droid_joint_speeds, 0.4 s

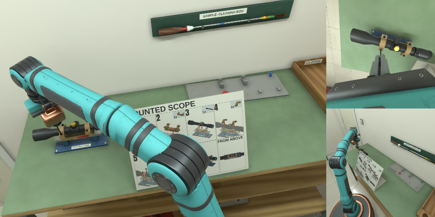R joints -47 16 72 0 92 -162, 579 551 1033, 0 0 -100, 48 -88 0, 4. Base. Camera -147 204 1757, 70 -6 -72, -15 -99 -7

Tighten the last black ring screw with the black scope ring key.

[0.00, 0.00, 0.01, 0.00, -0.01, -0.01, 0.96, 0.000, 0.000, 0.000]
